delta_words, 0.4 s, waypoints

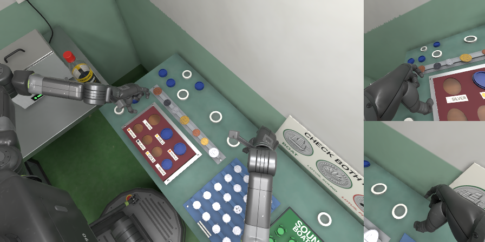R 176 829 268, -18 97 16, 65 0 76, 48, tips 15 4 124, 15 90 124, 6 43 74, -10 40 66, -21 39 59. L -247 862 453, 21 97 -14, -58 0 -82, 42, tips 15 -8 118, 15 -86 119, 6 -44 74, -10 -40 65, -21 -39 59. Base. Camera 911, -8 92 39, 100 9 0

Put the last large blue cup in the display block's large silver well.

R right 0 close 1t500500500i500500500m500500499r500500500l500500500 L left 47 down 21 away 55 tipaway 0 close 1t500500500i500500500m500500500r500500500l499499500 B500500500
